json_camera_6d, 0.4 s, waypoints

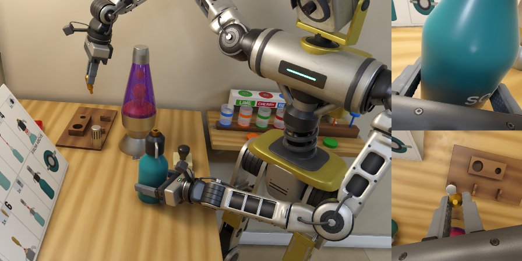R -321 -159 1129, -32 83 46, -40 -55 73, 17. L -132 138 1052, -86 -14 49, 50 -40 77, 81. Base. Camera 728, 11 -85 -52
{"right": {"position": [-0.321, -0.159, 1.129], "rotation": [-0.859, -0.053, -0.509, -0.398, -0.555, 0.731], "gripper": 0.017}, "left": {"position": [-0.132, 0.138, 1.052], "rotation": [-0.091, -0.905, -0.415, 0.504, -0.401, 0.765], "gripper": 0.081}, "base": [0.000, 0.000, 0.000]}

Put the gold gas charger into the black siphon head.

{"right": {"position": [-0.256, -0.154, 1.038], "rotation": [-0.524, 0.219, -0.823, -0.830, -0.348, 0.436], "gripper": 0.010}, "left": {"position": [-0.132, 0.138, 1.052], "rotation": [-0.094, -0.904, -0.416, 0.504, -0.404, 0.763], "gripper": 0.070}, "base": [0.000, 0.000, 0.000]}
